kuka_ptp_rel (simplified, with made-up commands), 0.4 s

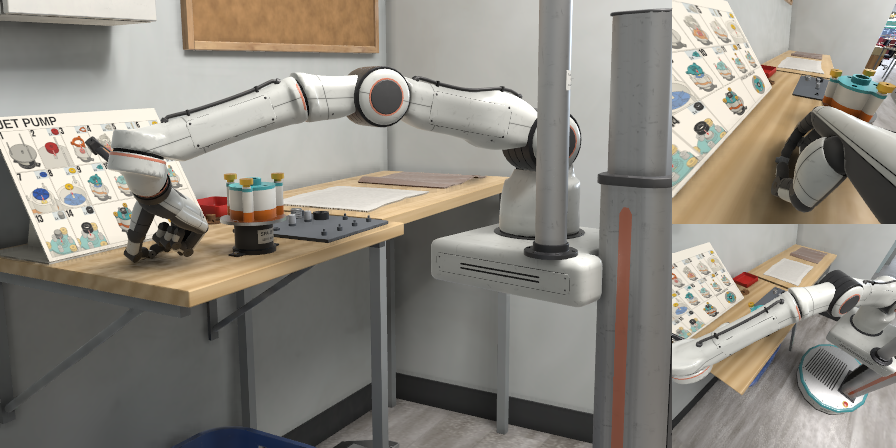R joints -67 69 38 -82 117 121, 518 586 854, 49 8 -87, 19 -98 2, 1, tips 24 50 155, 26 80 156, 9 64 89, -14 60 80, -31 59 72. Torso joints 462. Base. Camera -777 1357 1174, 71 -68 -18, -70 -72 -2

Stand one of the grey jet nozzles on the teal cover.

PTP_REL {A1 -0.20, A2 -3.35, A3 -0.50, A4 -3.67, A5 3.66, A6 -10.26}
GRIP(0.0)
